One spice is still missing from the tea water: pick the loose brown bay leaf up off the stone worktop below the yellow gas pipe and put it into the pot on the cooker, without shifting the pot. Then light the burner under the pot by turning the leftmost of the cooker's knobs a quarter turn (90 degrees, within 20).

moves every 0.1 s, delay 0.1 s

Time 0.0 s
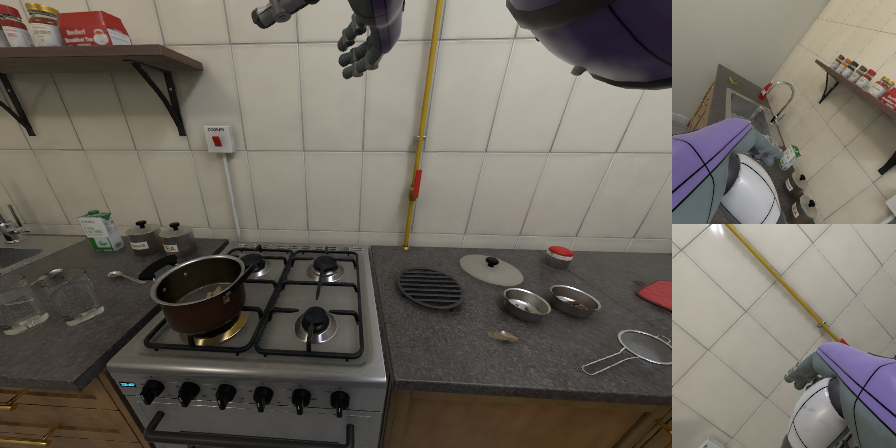C523 R495475327429519568569503572096t515488623i521606624m504606625r487607622e578499277 L408498298511533594599494491096t515512623i521394624m504394625r487393622e377521214

hold
Rm500498500
Ri498500500m500481499r500489501
Ri496500500m500456485r500458494
Ri495500500m502446462r502437467
Rm502461457r503451448
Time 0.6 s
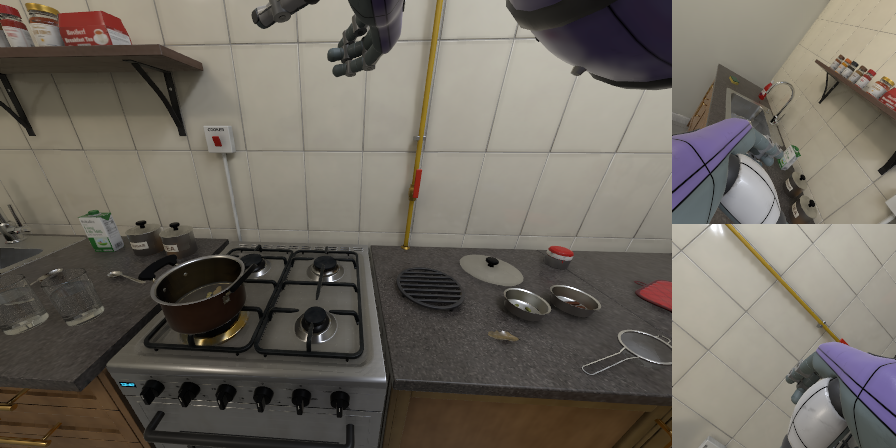C523 R495475327429519568569503572080t515488623i517606624m504559608r488560612e578499277 L408498298511533594599494491096t515512623i521394624m504394625r487393622e377521214

Ri498500500m502484471r502480459
Rr501497481
Rm500499494r500499493
Ri500499500m500500495r500501495
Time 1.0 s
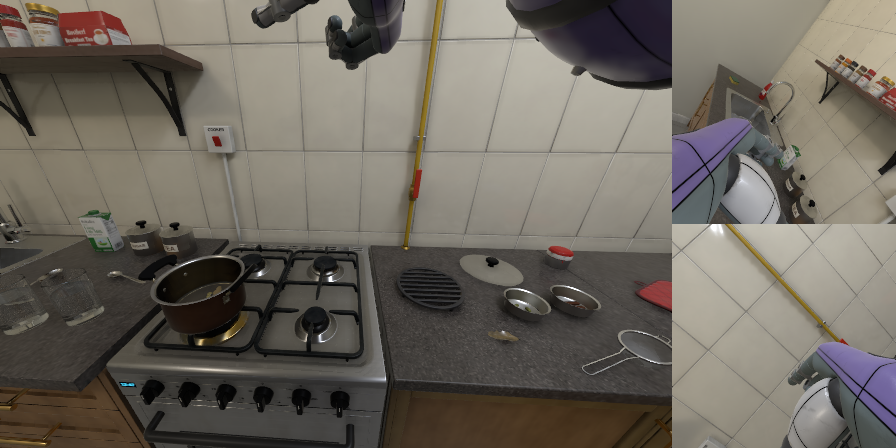C523 R495475327429519568569503572072t515488623i515605624m506543578r490539570e578499277 L408498298511533594599494491096t515512623i521394624m504394625r487393622e377521214

R505505501499499498500t500506502i500494502
R512514503498497496500t500511501i500489501
R521523506497495494500t500511501i500485501
R529531508496493492500t500511500i500489500
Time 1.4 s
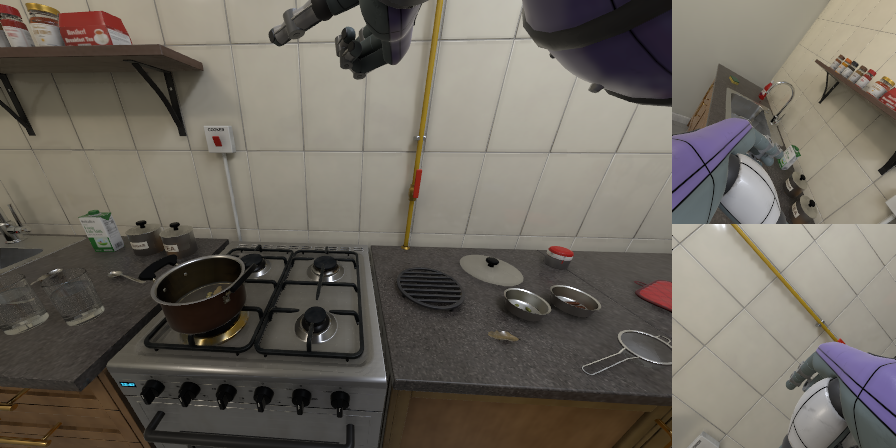C523 R500481328427525564566501575055t515498625i515593626m506544574r490541566e584503277 L408498298511533594599494491096t515512623i521394624m504394625r487393622e377521215

R533535508495492491500t500511500i500490500
R534538508495492490500t500511500i500489500
R534538507495492490500t500511500i500496500
R534539507495492490500t500503500i500496500
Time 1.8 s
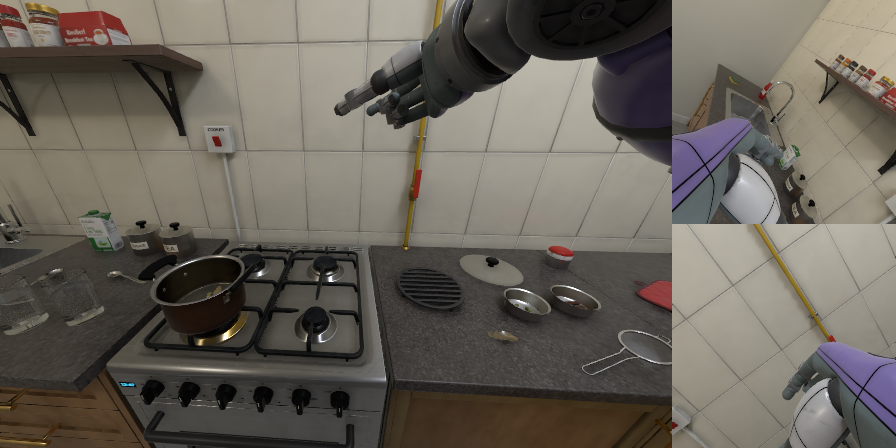C523 R515498331425540553557498582036t515511625i515581626m506544574r490541566e601516271 L408498298511533594599494491096t515512623i521394624m504394625r487393622e377521214

R533538506495493491500t500503500
R534539506495493491500t500498500i499500500
R534539505496493491500t500507499i500492499m500500499r500500499
R533538504496494492500t500502500i500499500m501500500r500499500e522516473
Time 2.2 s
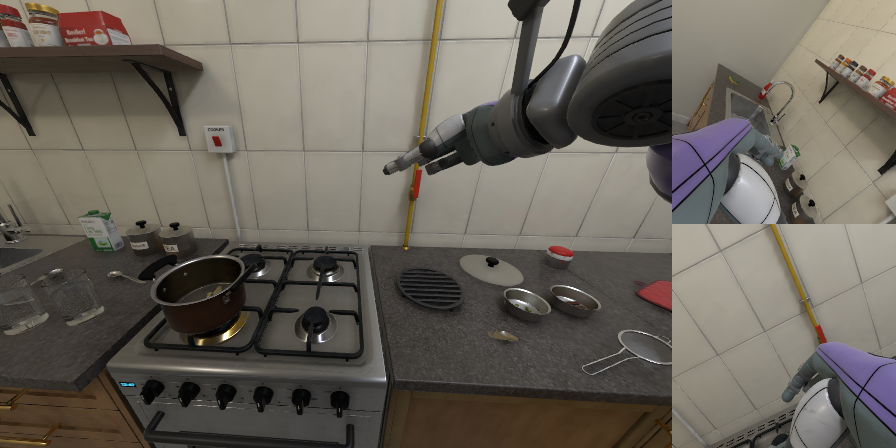C523 R529515334426553542547496588032t515514625i515578626m506544574r490541566e612526260 L408498298511533594599494491096t515512623i521394624m504394625r487393622e377521214

R533540504496494492500t500506499i501494499m500500499r500500499
R533539504496495492500t500499500i500503500m500500501r500500501
R533540503496495493500r500500501
R533540503496495493500r500500501
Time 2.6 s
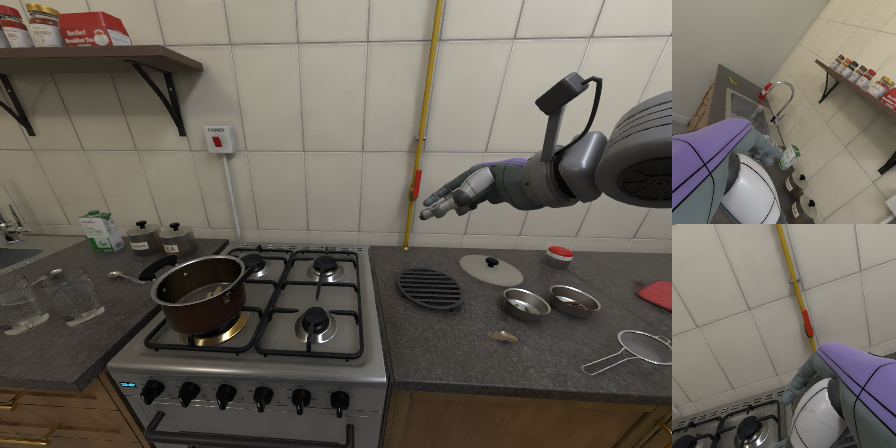C523 R544533335430563532539497592029t515516624i515577625m506544574r490540566e620533249 L408499298511533594599494491096t515512623i521394624m504394625r487393622e377521215

R533540502497495493500
R533539502497495494500r500500499
R532540502497496495500
R533541501498497495500
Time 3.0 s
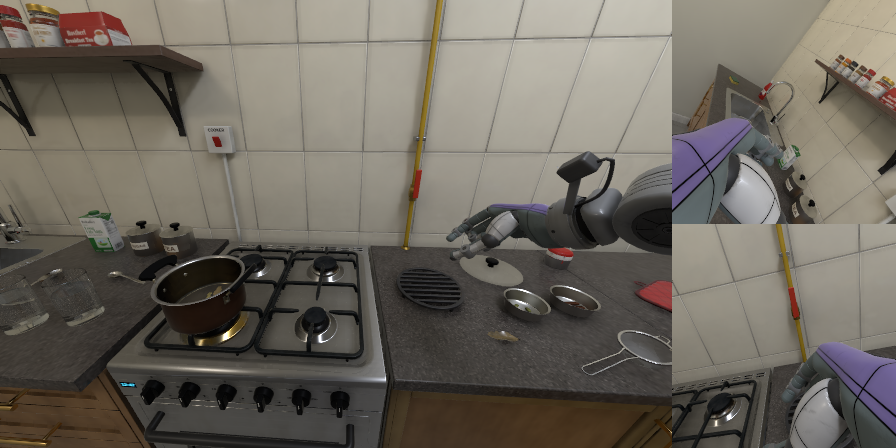C523 R558551335434571524532498595030t515515624i515578625m506544575r490540566e624538240 L408499298511533594599494491096t515512623i521394624m504394625r487393622e377521215

R533540501498497495500
R533540501498497495500
R534540501498497495500
R533539500498497496500
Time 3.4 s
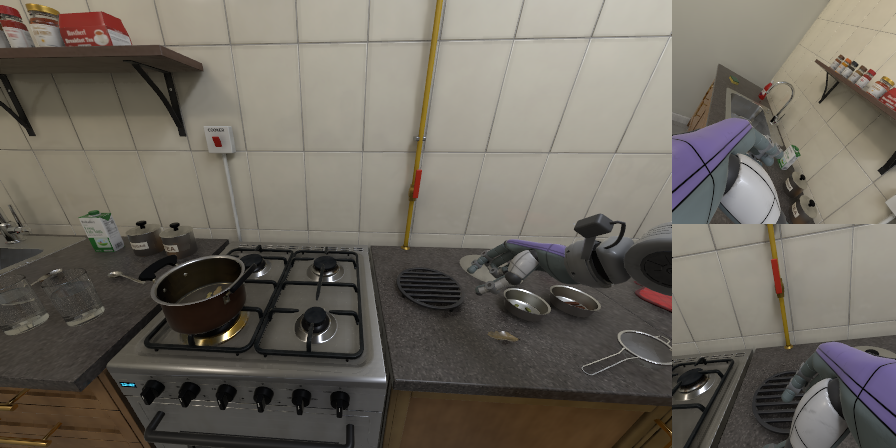C523 R573569336438576519527498596030t515515624i515578625m506544575r490540566e626541233 L408499298511533594599494491096t515512623i521394624m504394625r487393622e377521215

R533540500498497497500
R533540501498498497500
R533540501499498497500
R530537500499498497500
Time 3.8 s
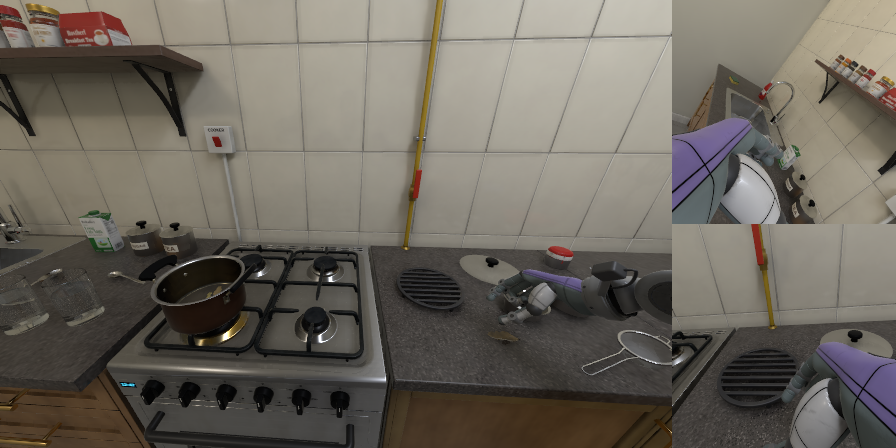C523 R588587336440579515524500597030t515515624i515578625m506544575r490540566e626544231 L408499298511533594599494491096t515512623i521394624m504394625r487393622e377521215

R526532499499499497500e500502502
R519523500e499503503
R513513501e499504502
R505507500e500500500
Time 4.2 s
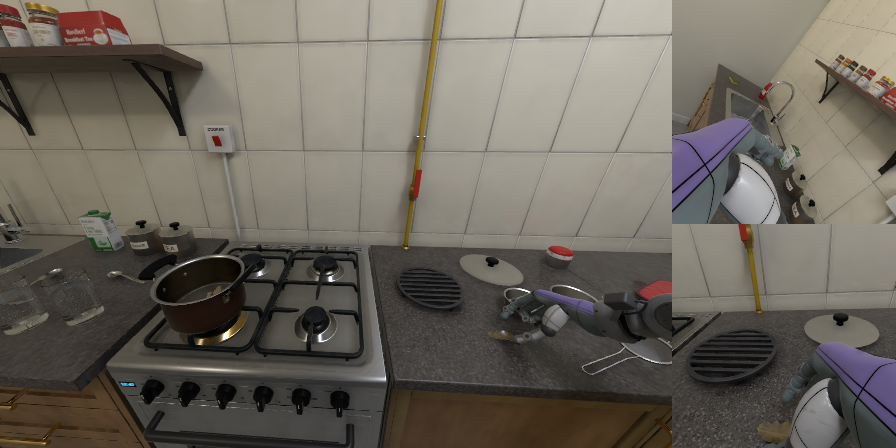C523 R597598336442580513523500597030t515515624i515578625m506544575r490540566e626546232 L408499298511533594599494491096t515512623i521394624m504394625r487393622e377521215

Re500500500
hold
hold
hold
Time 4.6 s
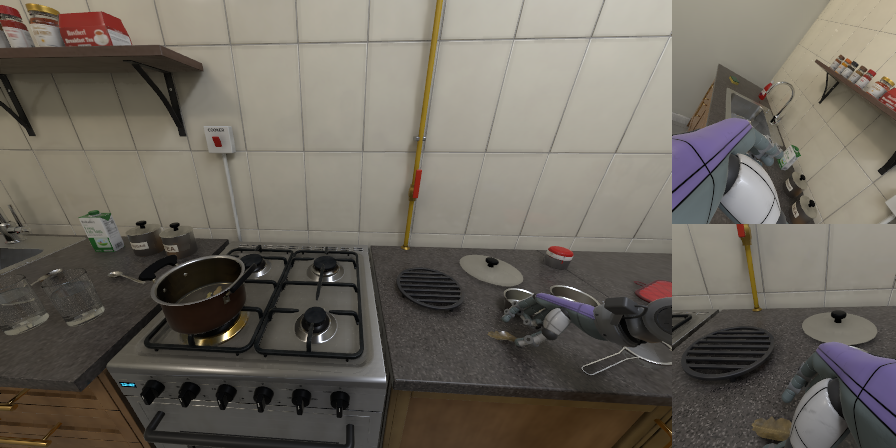C523 R597598336442581513523500597030t515515624i515578625m506544575r490540566e626545232 L408499298511533594599494491096t515512623i521394624m504394625r487393622e377521215

R499501500500499500500
R498503501500497500500
R497504502500495500500
R497505502500495499500
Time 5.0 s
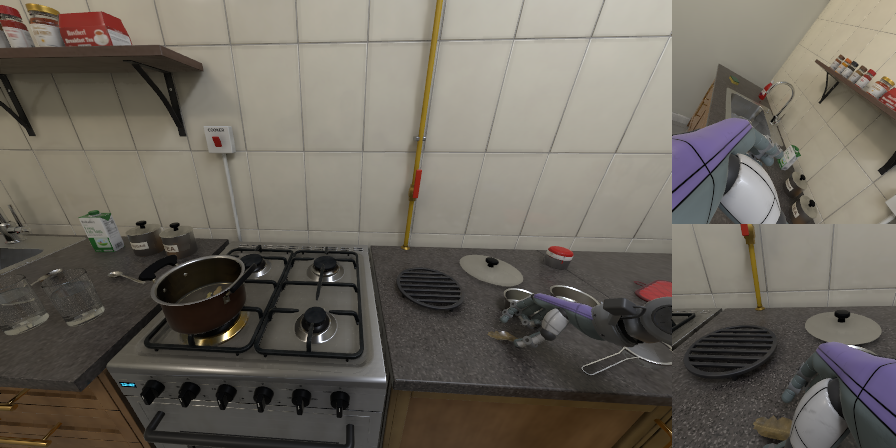C523 R596599336442581511519500598030t515515624i515578625m506544575r490540566e625546234 L408499298511533594599494491096t515512623i521394624m504394625r487393622e377521215

R494504503500494499500e497511507
R494503504500494500500e496518506
R497505501500495500500e495523503
R502506499e496521499
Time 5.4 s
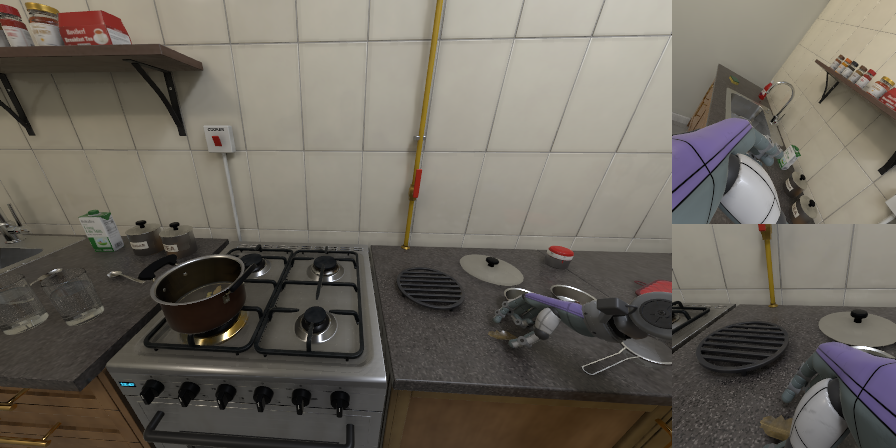C523 R594601337442581506510500599030t515515624i515578625m506544575r490540566e623553236 L408498298511533594599494491096t515512623i521394624m504394625r487393622e377521215

R502507499e497515499
R500506500e497512500
R500505501500500501500e497510500
R500500500500500500500e500500500
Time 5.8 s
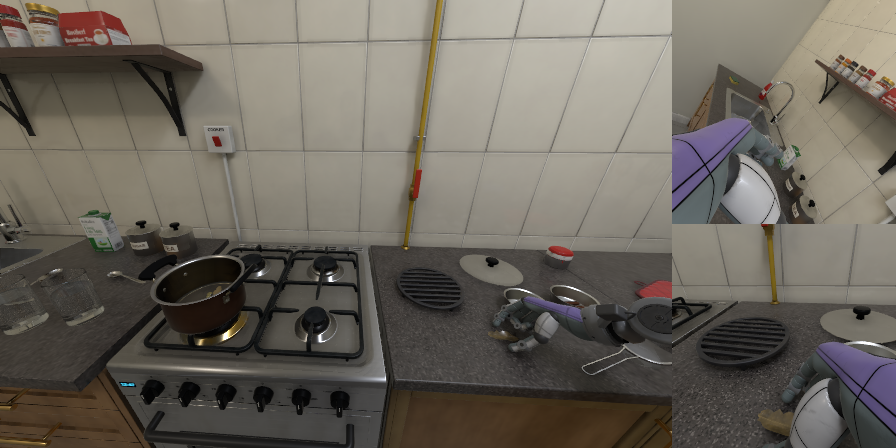C523 R595603337441581506510500600031t516515624i515578625m506544575r490540566e622559236 L408498298511533594599494491096t515512623i521394624m504394625r487393622e377521215

Re502494500
Rt499500500
hold
Rt499500500
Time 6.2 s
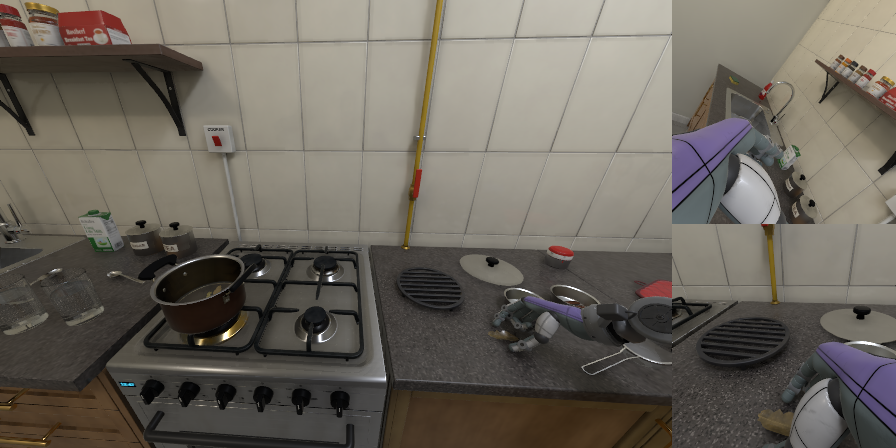C523 R595602336442581506510500600031t516515624i515578625m506544575r490540566e623557235 L408498298511533594599494491096t515512623i521394624m504394625r487393622e377521215

hold
Rt499502500i500498500
R500500500500500501500t500505500i500495500
hold
Rt500504500i500495500
R500500500t500504500i500495500
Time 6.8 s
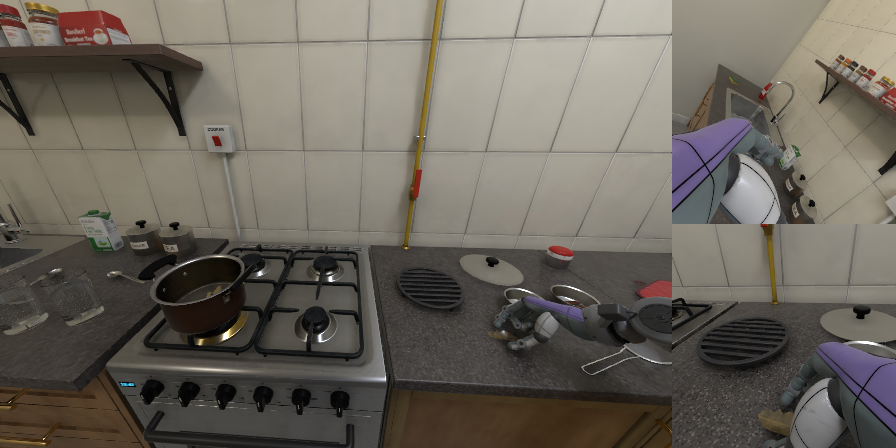C523 R595602336441581506510500600024t516519624i515574625m506544575r490540566e623557235 L408498298511533594599494491096t515512623i521394624m504394625r487393622e377521215

Re499504500
Rt500504500i500495500
Rt499504500i499495500
Rt499504500
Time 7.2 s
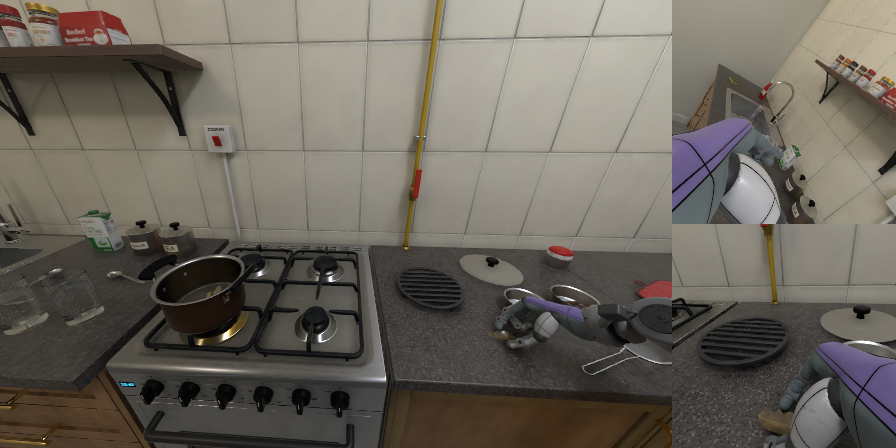C523 R595602336441581506510500600016t516524624i515567625m506544575r490540566e622558235 L408498298511533594599494491096t515512623i521394624m504394625r487393622e377521215

Rt499504500i500495500
Rt500505500i501495500
Rt500502500i500498500
Rt500507498i501493498m500500498r500500499
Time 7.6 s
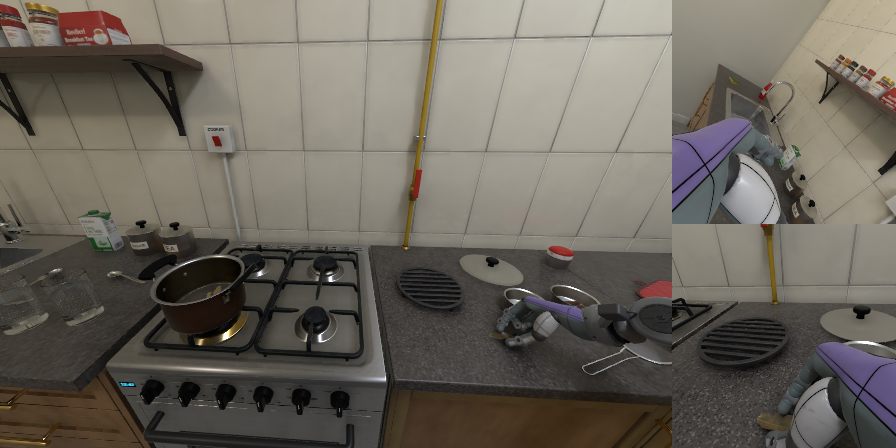C523 R595602336441581506510500600010t515528625i516562626m506544575r490540566e622558235 L408498298511533594599494491096t515512623i521394624m504394625r487393622e377521215

Rt501513496i502487496m500500497r500500497
Rt501515496i502485495m500500497
Rt500506499i501495499m500500497r500500497
Rt500505499i501495499m500500497r500500497
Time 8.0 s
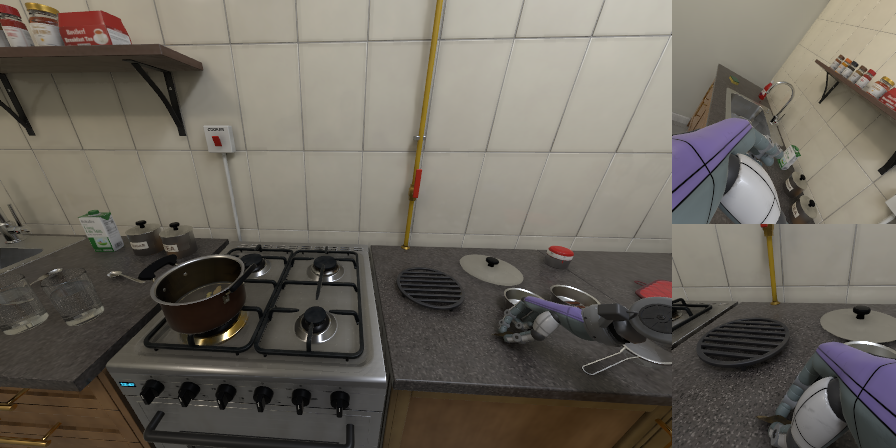C523 R595602336441581506510500600000t516536623i516555624m506544571r490540563e622558235 L408498298511533594599494491096t515512623i521394624m504394625r487393622e377521215

Rt500506498i501494498m500500497
R500501500t500507498i501492497m500500497r500500497
R499500500t500508498m500500497 L500500501t500498501i500502501m500502500r500502500
R495496501500499501500m500500497r500501497 L501502507499501498500t500493501i500507501m500508500r500508500
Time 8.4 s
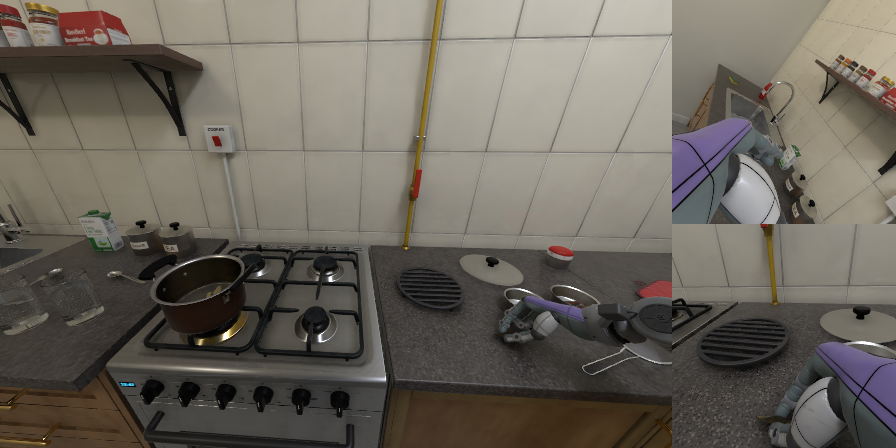C523 R595602336441581506510500600000t516536623i516555624m507544568r490540559e622558235 L408498298511533594599494491096t515512623i521394624m504394625r487393622e377521215

R490491503499498502500m500500497 L502505515498502496500t500489501i500511501m500512500r500512500
R481484506499496503500t501509497i501492497m500500497r500501498 L504508524497503495500t500487500i500513500m500512500r500512500
R473477507499495504500i501491497m500501498r500501499 L505511530495503493500t500488500i500511500m500512500r500512500
R466473508499494505500m500501498r500501499 L505515532494504491500t500488500i500511500m500512500r500512500
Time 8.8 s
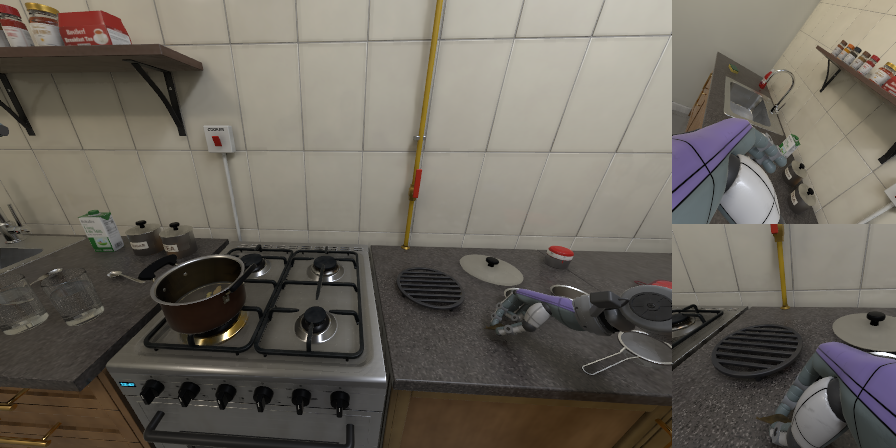C523 R587596338438578502505501600000t515537623i516555624m507544564r490542556e621558239 L410502308517537592598486488072t515496624i521411625m504409625r488409622e378515216

R460470508499493505500t502509497r500502499 L504519534494505491500t500486500i500512500m500512500r500512500
R457471508499494505500t502511497i502489496 L502524533495506490500t500487500i500511500m500512500r500512500
R456473507499494504500 L501528529495506490500t500490500i500512500m500512500r500512500
R455474506499494504500t501512496i502488495 L500531524494506491500t500491500i500512500m500512500r500512500
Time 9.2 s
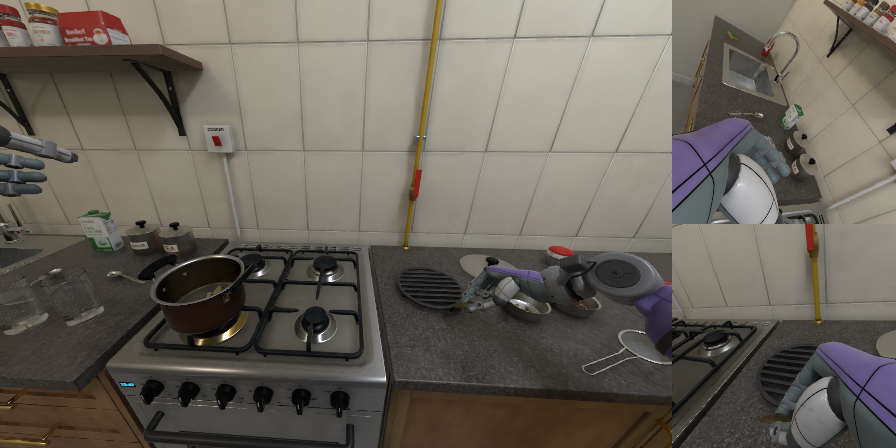C523 R568583341432573494495503600000t516537623i517554624m507545562r490544555e618559248 L412512322530541586594470482041t515481624i521425626m504425625r488425622e379514222

R455475506500495504500 L499534519494506492500t500491500i500506500m500507500r500505500
R460479505500496504500 L497532511496505493500t500496500i500506500m500505500r500505500
R468484504500497503500 L496526505498504495500t500497500m500503500r500504500
R472487503500497502500 L498523503498504496500m500501500e501574535
